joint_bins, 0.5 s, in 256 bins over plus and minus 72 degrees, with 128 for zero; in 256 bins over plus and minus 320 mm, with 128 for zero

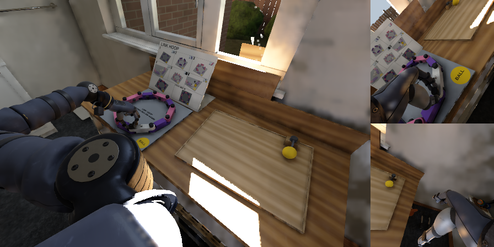R joints 111 36 -80 112 79 -96 74, 500 -97 1061, 0 0 -100, 100 0 0, 96, tips 15 -12 123, 21 106 124, 4 106 125, -13 107 122, -28 104 102. L joints 95 136 -104 99 114 -55 -55, 181 638 792, 0 0 -100, -99 12 0, 18, tips 15 -28 125, 24 -62 126, 6 -61 125, -10 -43 56, -22 -42 51. Torso joints 568. Head 56 43. Camera 97 69 1285, 41 60 -68, 83 -56 0

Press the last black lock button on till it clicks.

128 128 128 128 128 128 128 255 128 128 128 128 128 128 128 128 128 128 128 128 128 128 128 126 126 133 129 129 127 132 85 128 130 128 128 125 128 128 125 128 128 129 130 128 129 130 128 128 128
